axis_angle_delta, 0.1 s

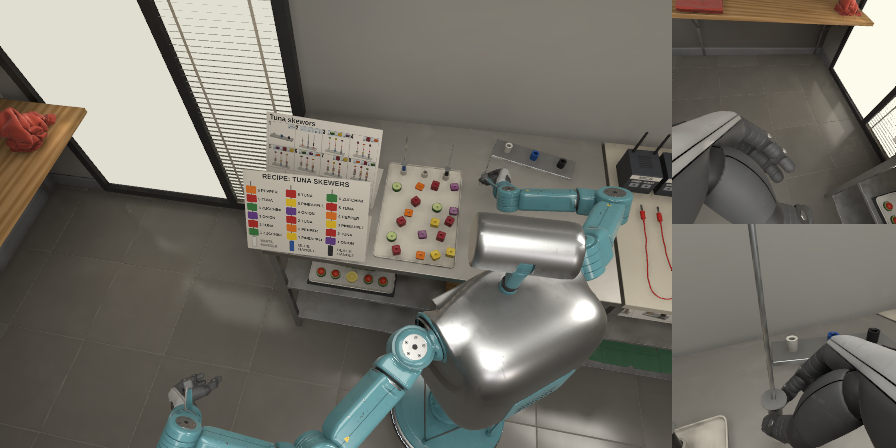R 514 -368 104, 68 17 -72, 24 -97 0, 2, tips 15 36 124, 16 60 125, 7 45 63. L 218 684 340, 37 -64 -67, -52 -74 42, 36, tips 15 -21 125, 21 -72 126, 4 -72 125. Base. Camera -176 470 1433, 49 -19 -85, -45 -89 -6

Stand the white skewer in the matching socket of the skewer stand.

right position: 1.6 -5.1 0.0; rotation: 0.01 0.00 -1.00 4.0; gripper: 0.0; thumb: 0.1 1.0 -0.3; index: 0.1 -0.8 -0.3; middle: 0.0 0.0 0.0
left position: 0.0 0.0 0.0; thumb: 0.0 0.0 0.0; index: 0.0 0.0 0.0; middle: 0.1 0.0 0.0
